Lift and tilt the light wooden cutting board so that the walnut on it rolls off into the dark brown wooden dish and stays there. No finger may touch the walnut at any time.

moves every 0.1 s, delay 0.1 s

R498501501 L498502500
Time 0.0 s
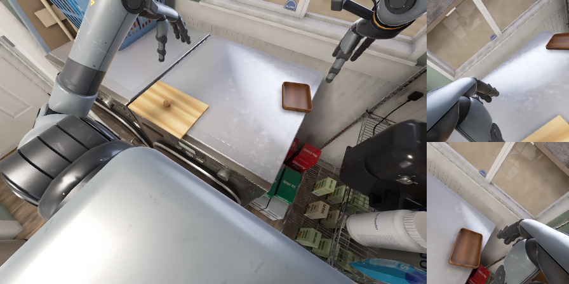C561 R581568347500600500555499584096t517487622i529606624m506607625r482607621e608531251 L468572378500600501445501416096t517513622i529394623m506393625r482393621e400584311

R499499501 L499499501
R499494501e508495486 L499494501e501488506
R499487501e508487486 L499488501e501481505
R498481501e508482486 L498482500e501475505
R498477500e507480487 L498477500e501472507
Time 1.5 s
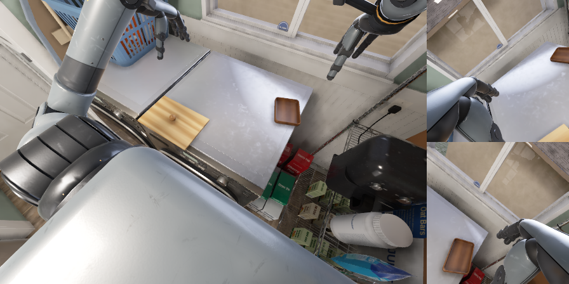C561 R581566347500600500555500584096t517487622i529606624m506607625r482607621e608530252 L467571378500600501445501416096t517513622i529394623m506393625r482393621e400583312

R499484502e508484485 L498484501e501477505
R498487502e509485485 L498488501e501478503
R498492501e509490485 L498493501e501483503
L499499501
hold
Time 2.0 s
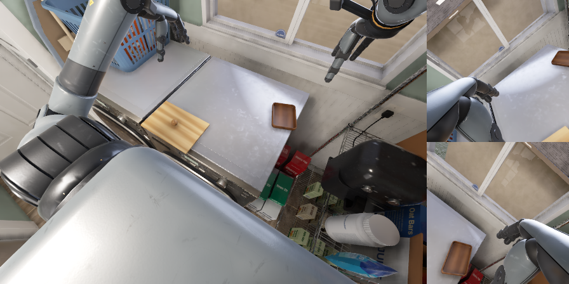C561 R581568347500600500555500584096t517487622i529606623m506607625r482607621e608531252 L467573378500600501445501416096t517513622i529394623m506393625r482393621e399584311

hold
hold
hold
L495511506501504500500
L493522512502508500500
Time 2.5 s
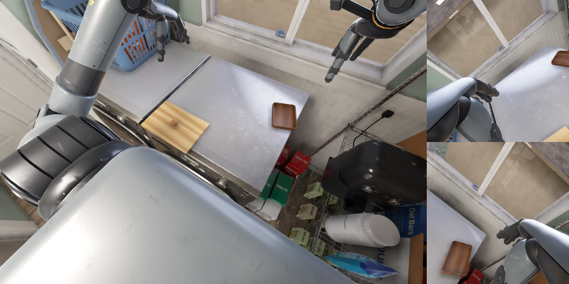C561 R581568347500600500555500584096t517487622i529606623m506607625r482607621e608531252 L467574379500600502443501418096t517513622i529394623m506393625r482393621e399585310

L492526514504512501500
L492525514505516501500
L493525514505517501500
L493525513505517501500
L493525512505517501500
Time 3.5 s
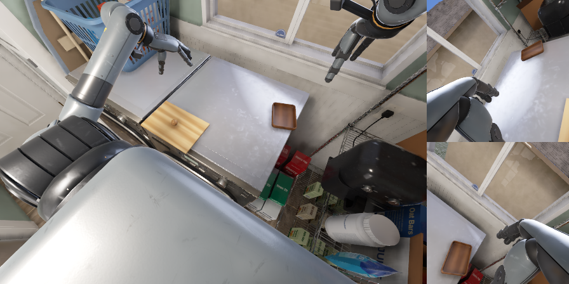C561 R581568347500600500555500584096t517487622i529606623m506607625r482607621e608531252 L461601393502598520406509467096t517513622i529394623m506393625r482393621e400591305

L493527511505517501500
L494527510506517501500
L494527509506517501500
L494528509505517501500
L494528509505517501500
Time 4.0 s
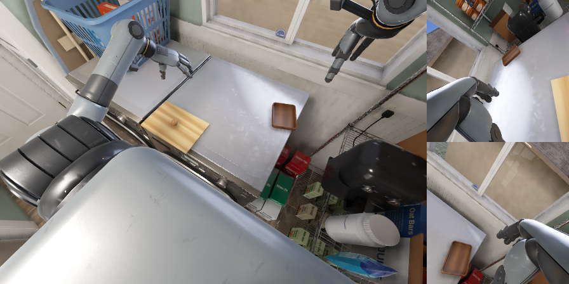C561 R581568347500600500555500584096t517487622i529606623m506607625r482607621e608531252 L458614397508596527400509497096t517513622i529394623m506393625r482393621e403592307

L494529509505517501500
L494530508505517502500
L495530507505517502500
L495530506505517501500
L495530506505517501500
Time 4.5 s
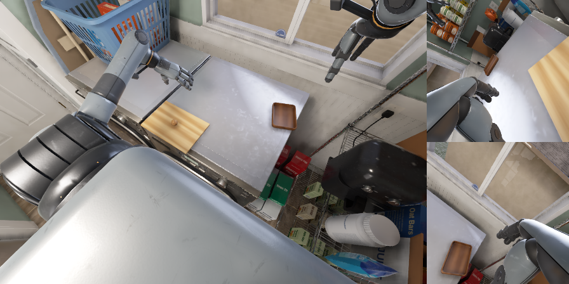C561 R581568347500600500555499584096t517487622i529606623m506607625r482607621e608531252 L457631401517593533406505533096t517513622i529394623m506393625r482393621e408593313

L496532506505517502500
L497534506505516501500
L497535505504511501500
L497532504502505501500
L498520502
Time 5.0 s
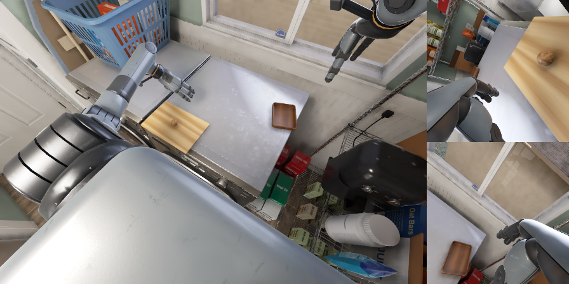C561 R581568347500600500555500584096t517487622i529606623m506607625r482607621e608531252 L456648403523591535416500555096t517513622i529394623m506393625r482393621e415594318

L498507502
hold
hold
hold
hold
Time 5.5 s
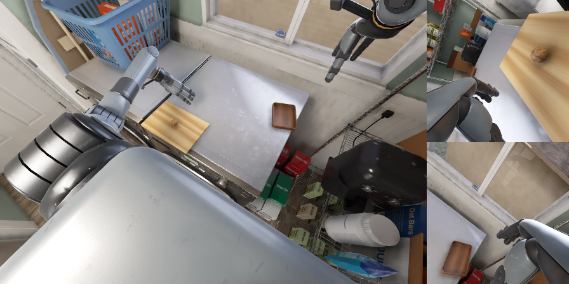C561 R581568347500600500555500584096t517487622i529606623m506607625r482607621e608531252 L456649403523591535416500555096t517513622i529394623m506393625r482393621e416594319

L497503503
L497504504
L497504504
hold
hold
L498514505
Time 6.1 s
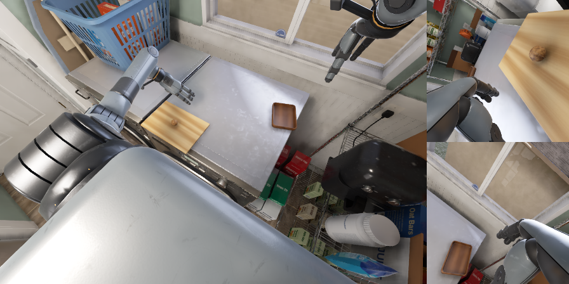C561 R581568347500600500555500584096t517487622i529606623m506607625r482607621e608531252 L455650403523591535416500555096t517513622i529394623m506393625r482393621e416594319

L497526507
L497527507
L496523505
L494518500
L493512496
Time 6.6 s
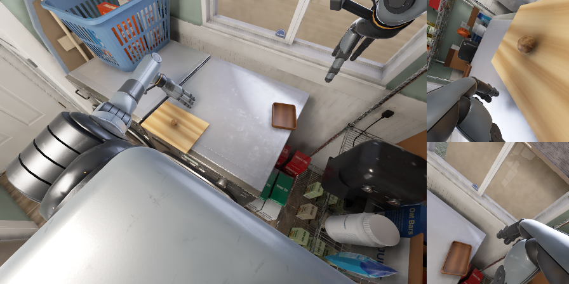C561 R581568347500600500555500584096t517487622i529606623m506607625r482607621e608531252 L455660405523591535416500555096t517513622i529394623m506393625r482393621e421595322

L492506492
L491503490
L489502489500501500500
L488503488
L488503487
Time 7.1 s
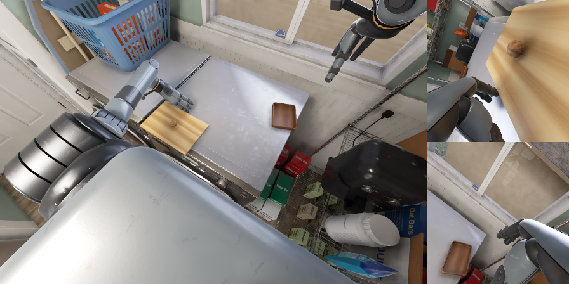C561 R581568347500600500555500584096t517487622i529606623m506607625r482607621e608531252 L450662399523591536416499555096t517513622i529394624m506393625r482393621e415597315

L489501486t500498501i500502501m500503500r500503500
L499489491t500492502i499508501m500508500r501508500
L510477497501500500500t500489501i499511501m500512500r501512500
L515475496508500500500t500489501i499512500m500512500r501512500
L515481492515500501500t500488500i499511500m500512500r501512500
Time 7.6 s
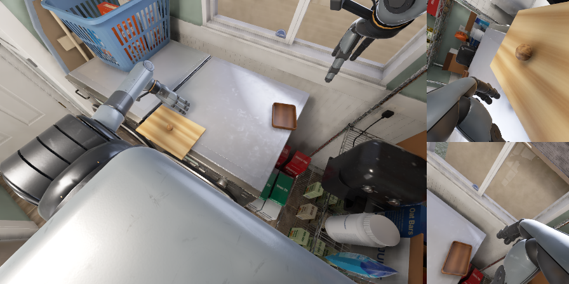C561 R581568347500600500555500584096t517487622i529606623m506607625r482607621e608531252 L451656393523590536416499555087t517505624i528402625m506401625r483401621e410598309

L512486490518500502500t500488500i499512500m500512500r501512500
L508489491519500502500t500488500i499512500m500512500r501512500
L505492491519500501500t500489500i499511500m500512500r501512500
L504493492518499502500t500490500i499506500m500511500r501510500
L504493491518499502500t500492500i500505500m500505500r500505500
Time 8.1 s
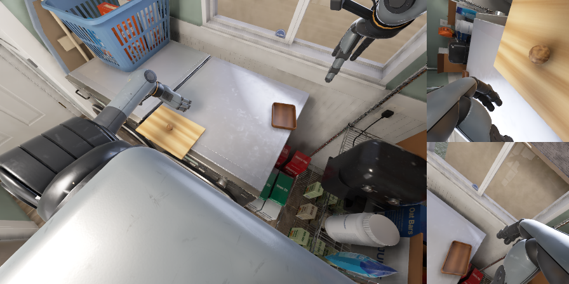C561 R581568347500600500555500584096t517487622i529606623m506607625r482607621e608531252 L456647389519575563417478551051t517488624i526421625m506420625r484420621e402600291

L504493490519500503500t500498500i500504500m500504500r500503500
L503493489519500503500t500497500
L503493488519500503500t500495499i500504499m500503499
L501494488519500504500t500499500i500501500m500501500
L499495488518500504500t499500500m500499500
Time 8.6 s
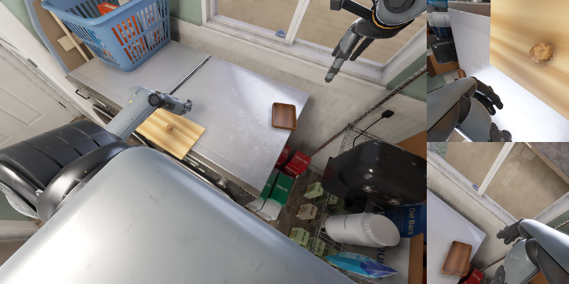C561 R581568347500600500555500584096t517487622i529606623m506607625r482607621e608531252 L459641383514546588418455536034t517479623i526428624m506428624r485426621e400602269

L497495487518500504500t500501500
L496496487518500504500m500499500
L495496486519500505500
L494497485518501505500
L491497484518501505500
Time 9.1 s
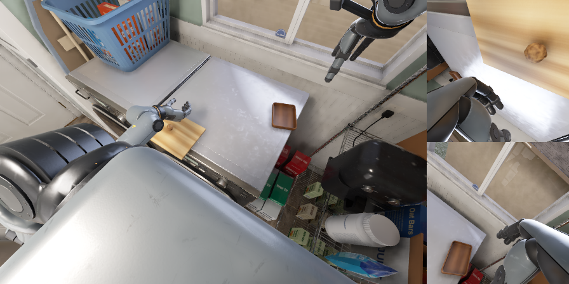C561 R581568347500600500555500584096t517487622i529606623m506607625r482607621e608531252 L458636376511517598422440519036t517479623i526427625m506427624r485426621e401600255

L489498484518501506500
L487500483518502506500
L485501482518502506500
L482502482517502507500
L480503481517503507500
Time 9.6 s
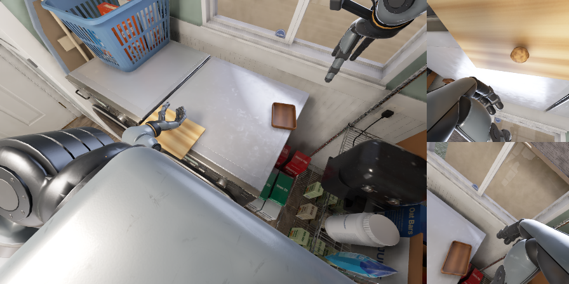C561 R581568347500600500555500584096t517487622i529606623m506607625r482607621e608531252 L452632366514482597431428497036t517479623i526427625m506427624r485426621e397590241

L478505479517503508500
L476507478517503508500e503488481
L473510477516504509500e503489483
L470513475515504510500e504491484
L466517472514505511500e510496480
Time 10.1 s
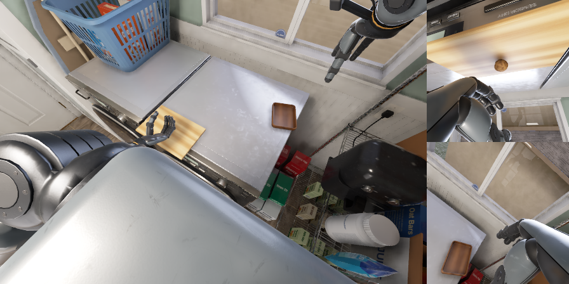C561 R581568347500600500555500584096t517487622i529606623m506607625r482607621e608531252 L441633355524458588442422479036t517479623i526427625m506427624r485426621e394583239

L464523471512505513500e516502477
L466530470508504515500e520506477
L470534471503503516500e519505478
L477537475498501516500e519503479
L485537480494500517500e519502480
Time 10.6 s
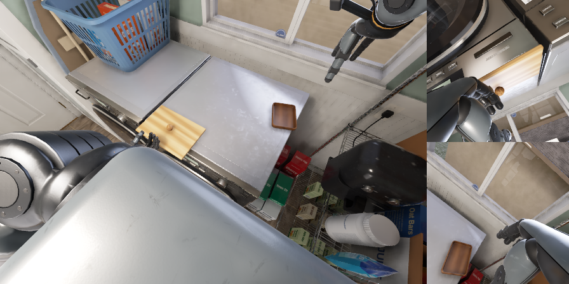C561 R581568347500600500555500584096t517487622i529606623m506607625r482607621e608531252 L423647337545455577464412469036t517479623i526427625m506427624r485426621e401585231

L494534486491500517500e517500481
L501530492490500515500
L508526500492499510500
L513522505495500506500
L509514505
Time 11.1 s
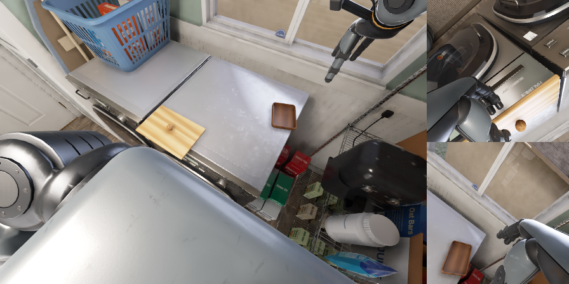C561 R581568347500600500555500584096t517487622i529606623m506607625r482607621e608531252 L423664332553479582488402482036t517479623i526427625m506427624r485426621e405588230

hold
hold
L499502500
hold
hold
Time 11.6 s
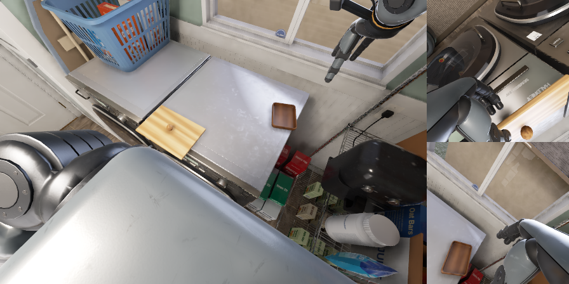C561 R581568347500600500555500584096t517487622i529606623m506607625r482607621e608531252 L425666333554481582490402484036t517479623i526427625m506427624r485426621e405589230

L500503500
L500503499
hold
hold
hold
L504503507
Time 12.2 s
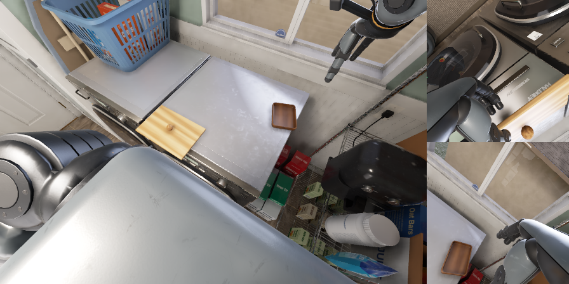C561 R581568347500600500555500584096t517487622i529606623m506607625r482607621e608531252 L425666333554481582490402484036t517479623i526427625m506427624r485426621e405589230

L508504514499499500500
L510504517
L510503517t500498500i500503500m500503500r500503500
L509503515t500495500i499505500m500505500r500505500
L506503511i499506500r500505500
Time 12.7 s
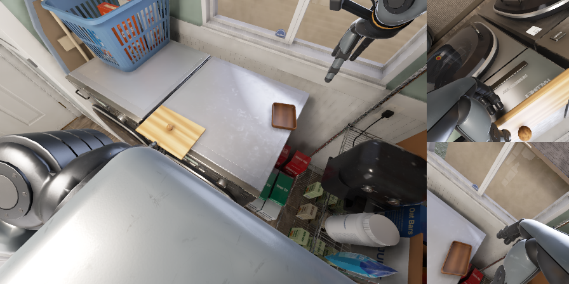C561 R581568347500600500555500584096t517487622i529606623m506607625r482607621e608531252 L429666339553481583490402484035t517479623i526428625m506427624r485427621e405592233

L503502506t500496500i499506500m500505500r500505500
L501502503t500497500i499506500m500505500r500505500
L500503502t500497500i499506500m500505500r500505500
L500503503t500497500i499506500m500505500r500505500
Lt500496500i499506500m500505500r500505500
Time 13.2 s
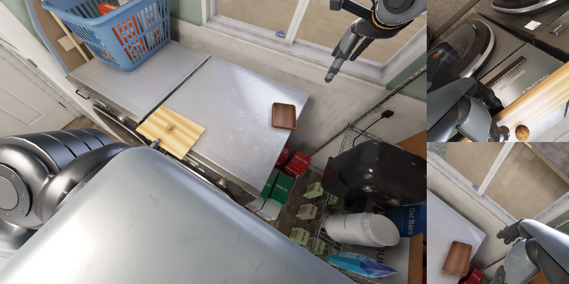C561 R581568347500600500555500584096t517487622i529606623m506607625r482607621e608531252 L432666343553481583490402484019t517473623i525438625m506436624r486436621e405594235

Lt500496500i499506500m500505500r500505500
L499502500t500496500i500502499m500505500r500505500
Lt500496500i500501499m500505500r500505500
L500501500501500499500t500495500m500501500r500506500
L500500500504500498500t501488496i499510497m500503498r500503499
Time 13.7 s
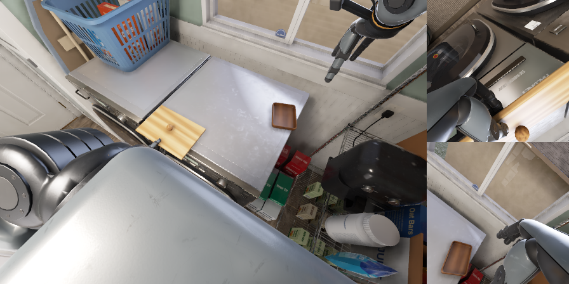C561 R581568347500600500555500584096t517487622i529606623m506607625r482607621e608531252 L432666343553481583490402484010t517468624i525441625m506442625r486442622e406594234

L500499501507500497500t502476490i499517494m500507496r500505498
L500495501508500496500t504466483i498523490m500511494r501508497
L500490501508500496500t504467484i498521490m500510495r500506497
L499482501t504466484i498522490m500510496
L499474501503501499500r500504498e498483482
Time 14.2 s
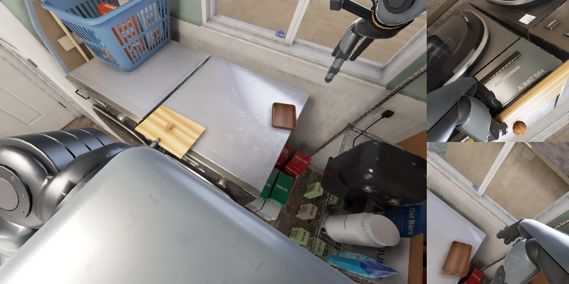C561 R581568347500600500555500584096t517487622i529606623m506607625r482607621e608531252 L432663343551470580486405474007t517467623i524443625m506443624r487445621e410597233

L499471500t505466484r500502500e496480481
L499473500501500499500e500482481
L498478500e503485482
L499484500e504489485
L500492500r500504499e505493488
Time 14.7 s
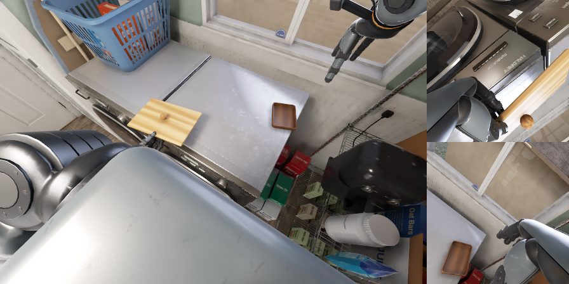C561 R581568347500600500555500584096t517487622i529606623m506607625r482607621e608531252 L432648343552469580485405473008t517467623i524442625m506443624r487446621e405588228

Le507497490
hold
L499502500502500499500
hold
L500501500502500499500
